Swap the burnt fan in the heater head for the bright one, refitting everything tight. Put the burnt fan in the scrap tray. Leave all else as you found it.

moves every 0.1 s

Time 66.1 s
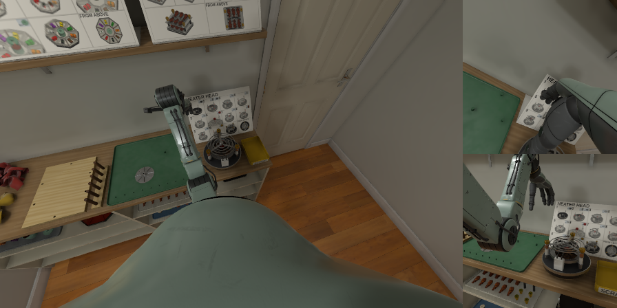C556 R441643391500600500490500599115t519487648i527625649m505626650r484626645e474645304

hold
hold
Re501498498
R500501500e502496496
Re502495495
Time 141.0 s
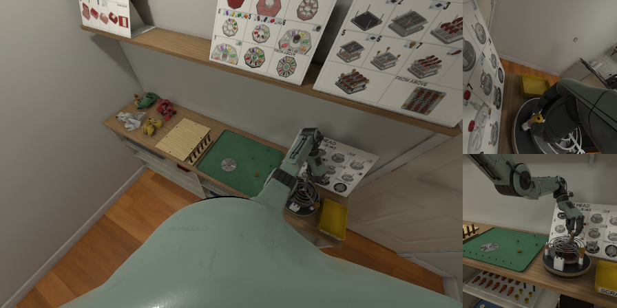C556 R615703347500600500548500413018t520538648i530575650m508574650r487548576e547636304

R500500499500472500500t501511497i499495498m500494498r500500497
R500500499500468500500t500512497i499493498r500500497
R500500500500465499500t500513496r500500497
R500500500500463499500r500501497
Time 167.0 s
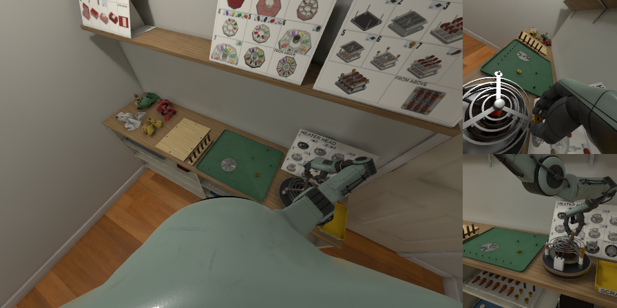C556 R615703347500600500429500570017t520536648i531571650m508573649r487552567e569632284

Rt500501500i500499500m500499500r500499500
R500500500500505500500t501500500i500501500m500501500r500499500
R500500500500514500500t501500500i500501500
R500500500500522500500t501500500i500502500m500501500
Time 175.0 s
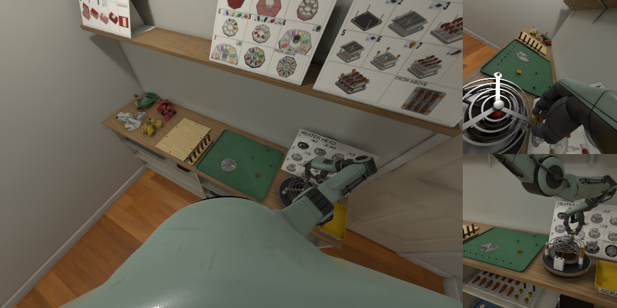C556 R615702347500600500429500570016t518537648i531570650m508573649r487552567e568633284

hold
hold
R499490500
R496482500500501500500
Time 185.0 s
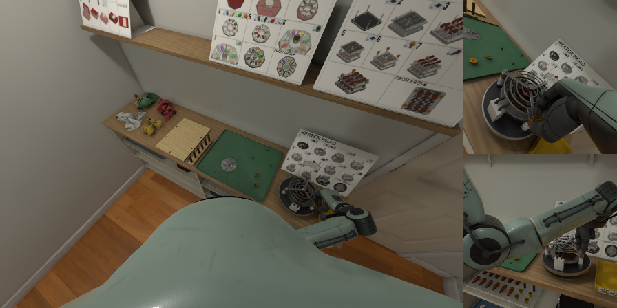C556 R613704306501600500506500600016t520538649i531571650m508573649r487552567e533664252

R500500501500461501500
R500500501499463501500
R500500501499469501500
R500500501500477501500
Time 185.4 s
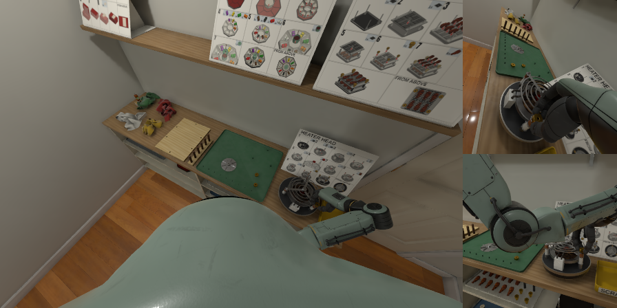C556 R613703306500600501456499590016t520538649i531572650m508573649r487552567e548657256

R499500501500488500500
R499500501499497500500
hold
hold
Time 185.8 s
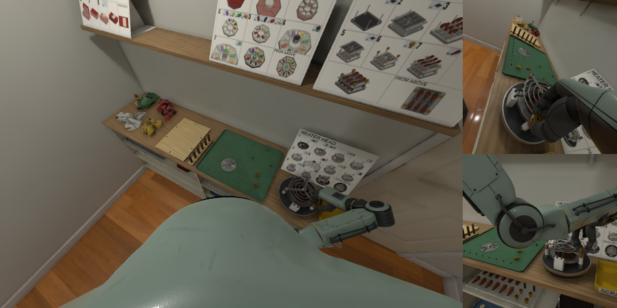C556 R613703306500600500451500587016t520537649i531571650m508573649r487552567e551656258

Rt500510497i499496499m500497499
R499500500500502500500t500502500i500499500m500499500
R499500500500510500500t500499500i500501500m500501500
R499500501499520500500
R500500500499530500500i500501500m500501500
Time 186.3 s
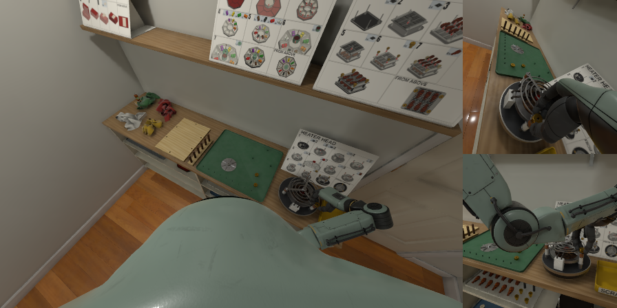C556 R613703306500600500465500594019t520535649i531573650m508574649r487552567e547658256

R500501500500536500500t501500500i500501500m500502500
R499501500501539500500t501497500i500504500m500504500
R499500500500539499500t501495499i499508499m500506500r500498504
R499500500500538499500t500495499r500497507
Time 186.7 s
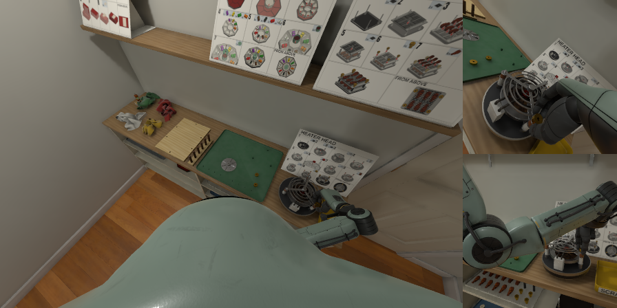C556 R613703306499600500521500598026t521532649i531577650m508578649r487552568e532665252

R499500500500538499500t499499500i500504500r500497508
R500501500500536499500r500499507
R500500500500533499500m500501500r500499505
R500500499500532499500
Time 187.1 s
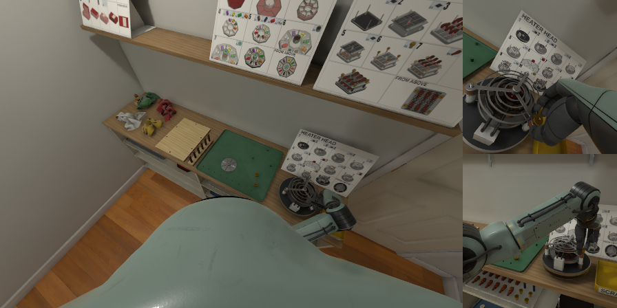C556 R613703306499600500568500573031t520531649i531581650m508580649r487549578e519668250

R500500500500532499500r500500502
R500501500499532500500
R499501500499531500500
R500500500499531499500
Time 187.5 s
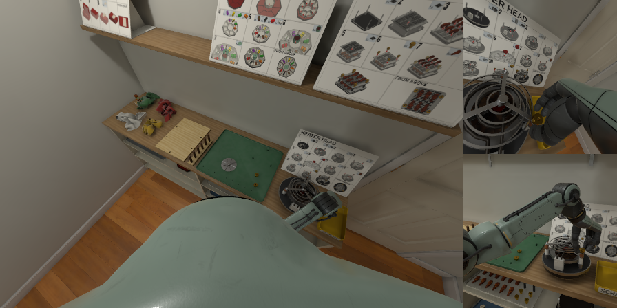C556 R613704306499600501594500533031t520531649i531581650m508581650r487549579e514669250

R500500500499532499500
R500500501500533500500
R500500501500534500500
R500500500499536500500
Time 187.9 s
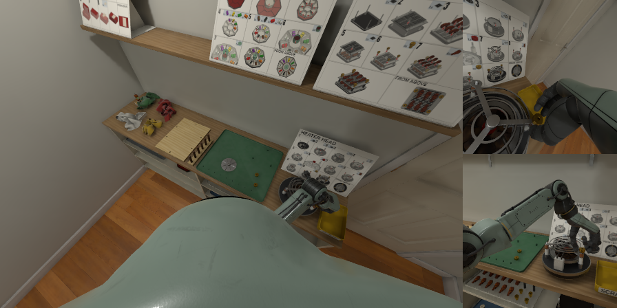C556 R613704306500600501599500483031t520531649i531581650m508581650r487549580e516668255

R500500500499538501500
R500500501499539501500
R500500501499537501500
R500499500499531501500
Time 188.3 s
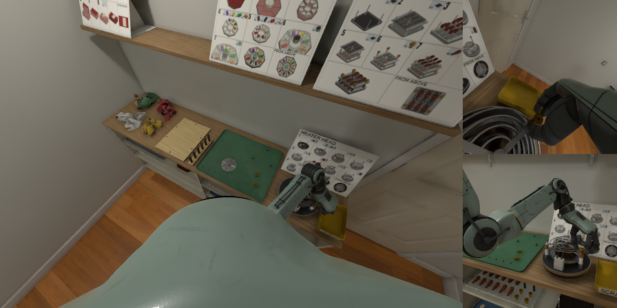C556 R613704306501600501574500432031t520531649i531581650m508581650r487549580e525664266

R500499500499523501500
R500500500499512501500
hold
hold
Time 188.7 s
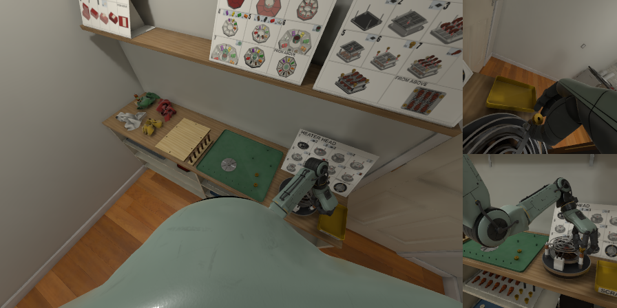C556 R613704306501600500557500418031t520531649i531581650m508581650r487549580e530662270

hold
Rt500504500i500497500m500498500
R500500500500499500500t500506500i500495500m500496500
Rt500506500i500495500m500496500
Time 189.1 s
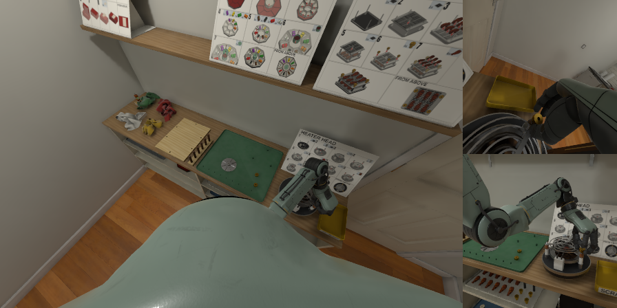C556 R613704306500600500558500419026t520534649i531579650m508579650r487549580e530662270

Rt500505500i500495500m500496500
Rt500500499i500495500m500496500
Ri500495500m500496500
R500500500500499500500i499494500m500501500
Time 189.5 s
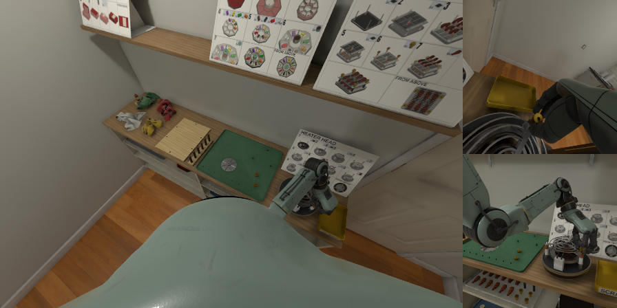C556 R613704306500600500558500419020t520536649i531573650m508575650r487549580e530662270

R500500500500497500500t500505499i499499499m500499499
R499500500500490500500t500511498i499498499m500497499r500500497
R499500500500480500500t501513497i499497498m500496498r500500496
R499500500500470500500t500509498m500497499
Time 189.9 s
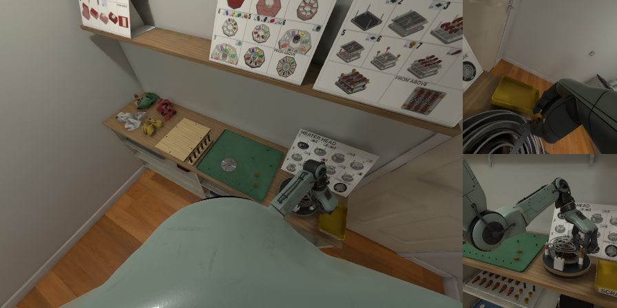C556 R613704306500600500571500429017t520538648i531573650m508575650r487549577e527663267

R500500499500464500500t500509498m500496499r500500497
R500500499500462500500t500510497i499494498m499495498r500500497
R500500499500462499500t500512497m499494498r500500497
R500500499501463499500t500514496i499493498r500501497
